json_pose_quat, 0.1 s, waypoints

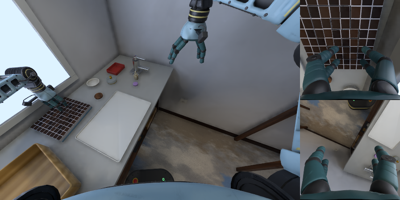R 539 -181 1135, 0 0 -100, 0 100 0, 112, tips 19 -66 131, 19 66 131, -19 66 131, -19 -66 131. L 516 526 871, -1 0 -100, 38 92 -1, 52, tips 19 34 131, 19 -34 131, -19 -34 131, -19 34 131. Base. Camera 130 -3 1367, 62 -4 -78, -5 -100 0
{"right": {"position": [0.539, -0.181, 1.135], "rotation": [0.001, 0.000, -1.000, 0.001], "gripper": 0.112, "thumb": [0.019, -0.066, 0.131], "index": [0.019, 0.066, 0.131], "middle": [-0.019, 0.066, 0.131], "ring": [-0.019, -0.066, 0.131]}, "left": {"position": [0.516, 0.526, 0.871], "rotation": [0.005, -0.194, -0.981, 0.003], "gripper": 0.052, "thumb": [0.019, 0.034, 0.131], "index": [0.019, -0.034, 0.131], "middle": [-0.019, -0.034, 0.131], "ring": [-0.019, 0.034, 0.131]}, "base": [0.000, 0.000, 0.000]}

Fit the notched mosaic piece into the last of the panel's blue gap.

{"right": {"position": [0.539, -0.182, 1.135], "rotation": [0.000, 0.000, -1.000, 0.000]}, "left": {"position": [0.500, 0.517, 0.938], "rotation": [0.001, -0.190, -0.982, 0.001], "gripper": 0.090, "thumb": [0.019, 0.052, 0.131], "index": [0.019, -0.052, 0.131], "middle": [-0.019, -0.053, 0.131], "ring": [-0.019, 0.052, 0.131]}}
